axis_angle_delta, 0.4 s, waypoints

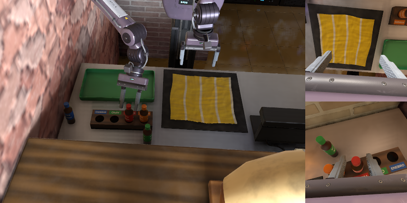R 635 -248 119, 69 -13 -71, -18 -98 0, 46. L 512 5 258, 0 0 -100, 0 -100 0, 110. Base. Camera 1371 -138 991, -66 -2 -75, -5 100 3

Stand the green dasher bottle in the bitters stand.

right position: 0.2 0.2 3.3; rotation: 0.08 0.20 0.98 0.6
left position: 0.0 0.0 0.0; rotation: -0.70 -0.70 0.14 0.1
base: 0.0 0.0 0.0
